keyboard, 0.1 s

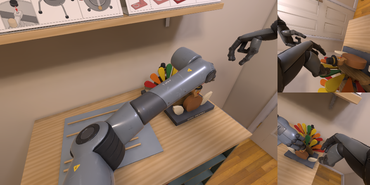R 397 273 514, -25 96 -10, -42 -1 91, 25, tips 16 26 124, 25 68 124, 6 68 124, -13 41 66. L 255 359 504, 6 78 63, -100 8 0, 32, tips 16 -14 123, 26 -79 125, 6 -44 71, -13 -41 63. Camera 592, -3 64 77, 100 5 0

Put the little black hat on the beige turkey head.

L> a13 r1 s17 middle 0 1 1
